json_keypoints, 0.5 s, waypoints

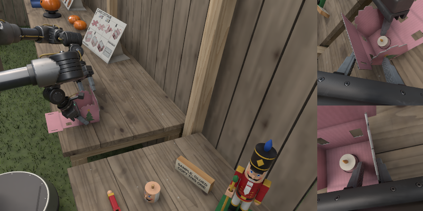R 477 6 17, 57 12 -81, 22 -98 1, 31. L 501 129 104, 27 -66 -70, -70 36 -61, 60. Base. Camera 513 -1007 819, 25 78 -57, 97 -24 10
{"right": {"points": [408.6, -8.6, 114.7, 471.2, 30.7, 16.8, 482.4, -18.9, 17.3]}, "left": {"points": [468.6, 208.1, 187.9, 472.8, 143.2, 79.3, 529.4, 114.3, 128.5]}, "base": [0.0, 0.0, 0.000]}

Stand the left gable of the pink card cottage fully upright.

{"right": {"points": [411.0, -8.2, 107.8, 472.6, 30.0, 8.8, 483.8, -19.7, 9.8]}, "left": {"points": [463.3, 206.6, 185.9, 468.4, 142.0, 77.3, 525.1, 113.6, 126.5]}, "base": [0.1, 0.0, 0.000]}
